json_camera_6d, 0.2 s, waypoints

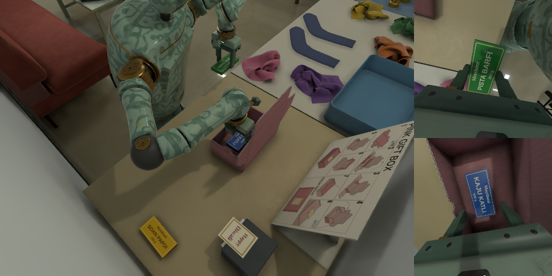R 116 -13 893, 15 44 88, 76 52 -39, 74. L 77 -321 1009, 4 57 82, -76 -52 40, 57. Base. Camera 1597, -3 -57 -82
{"right": {"position": [0.116, -0.013, 0.893], "rotation": [0.630, -0.732, 0.258, 0.761, 0.517, -0.392], "gripper": 0.074}, "left": {"position": [0.077, -0.321, 1.009], "rotation": [-0.652, 0.634, -0.416, -0.757, -0.518, 0.397], "gripper": 0.057}, "base": [0.000, 0.000, 0.000]}

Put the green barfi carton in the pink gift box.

{"right": {"position": [0.115, -0.036, 0.860], "rotation": [0.630, -0.732, 0.259, 0.761, 0.518, -0.389], "gripper": 0.074}, "left": {"position": [0.077, -0.321, 1.009], "rotation": [-0.652, 0.634, -0.416, -0.757, -0.518, 0.397], "gripper": 0.055}, "base": [0.000, 0.000, 0.000]}
